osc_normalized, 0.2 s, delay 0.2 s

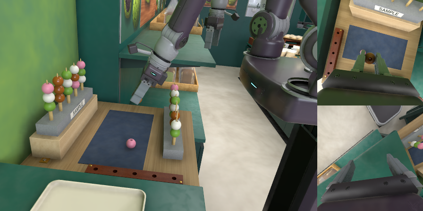R 219 -405 259, 0 0 -100, 43 90 0, 94. L 493 37 146, 45 3 -89, 6 -100 0, 31. Base. Camera 393 740 450, 3 -91 -42, -99 -8 9

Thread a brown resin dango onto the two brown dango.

[0.000, 0.000, 0.000, 0.000, 0.000, 0.000, -1.00, -0.261, -0.061, 0.067, 0.000, 0.000, 0.000, 0.99, 0.000, 0.000, 0.000]
